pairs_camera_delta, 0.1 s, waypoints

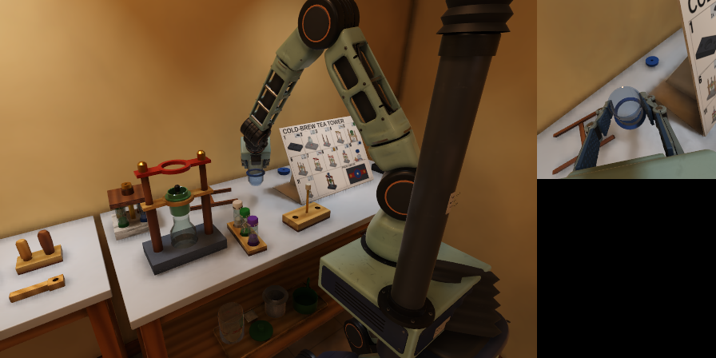R -49 -57 1107, -4 28 96, 100 -4 6, 58. Base. Camera 1278, -1 -92 -40

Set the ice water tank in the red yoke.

position x=-50 y=-40 z=-83 rotation rx=-0.1 ry=-10.3 rz=-4.5 grip=-6 | base forward=+0 left=-1 turn_left=+0.0
